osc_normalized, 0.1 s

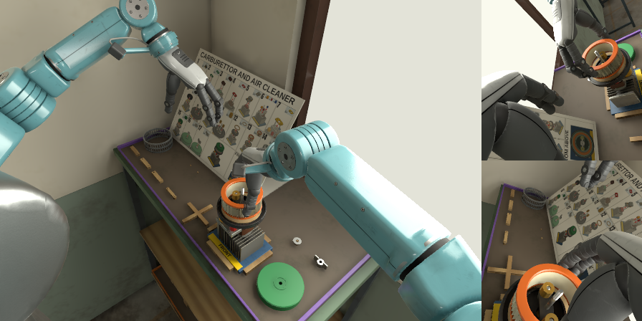R 532 -58 182, -16 18 -97, 76 65 0, 75, tips 15 2 125, 24 92 126, 7 92 125. L 604 124 265, 0 0 -100, -19 98 0, 96, tips 15 10 124, 24 -104 125, 7 -103 125. Base. Camera 160 -263 620, 67 38 -64, 52 -85 4

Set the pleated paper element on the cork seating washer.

[0.008, -0.001, -0.010, 0.020, 0.024, 0.000, -0.26, 0.000, 0.000, 0.000, 0.000, 0.000, 0.000, 0.000, 0.000, 0.000, 0.000, 0.000, 0.000, 0.000, 0.000, 0.000, -1.00, 0.000, 0.000, 0.000, 0.000, 0.000, 0.000, 0.000, 0.000, 0.000, 0.000, 0.000, 0.000]
